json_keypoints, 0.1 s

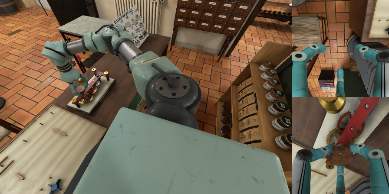R 566 -377 119, 0 0 -100, -100 3 0, 45, tips 0 -28 146, 27 16 146, -29 17 146. L 407 352 257, 0 0 -100, 42 -91 0, 75, tips 0 46 146, 39 -23 147, -40 -23 146. Base. Head -71 53. Camera 50 -70 649, 19 -57 -80, -95 -33 0
{"right": {"points": [566.1, -376.8, 239.0, 598.6, -377.4, 119.0, 533.2, -375.7, 119.1], "thumb": [0.0, -27.5, 145.6], "index": [26.9, 15.9, 145.9], "middle": [-28.7, 17.2, 145.9]}, "left": {"points": [407.3, 352.1, 377.2, 427.0, 309.0, 257.1, 387.1, 395.7, 257.3], "thumb": [0.0, 45.8, 146.3], "index": [39.4, -22.6, 146.6], "middle": [-39.6, -23.3, 146.3]}, "base": [0.0, 0.0, 0.000], "head": [-1.239, 0.925]}

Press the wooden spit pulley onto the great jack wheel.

{"right": {"points": [565.9, -376.1, 238.6, 591.0, -376.7, 118.6, 540.4, -375.4, 118.6], "thumb": [0.0, -7.7, 136.7], "index": [0.8, 0.7, 132.6], "middle": [-2.4, 1.7, 133.4]}, "left": {"points": [407.2, 352.1, 377.3, 427.0, 308.7, 257.2, 386.9, 395.7, 257.4], "thumb": [0.0, 45.9, 146.2], "index": [39.1, -22.2, 146.6], "middle": [-39.8, -23.5, 146.4]}}
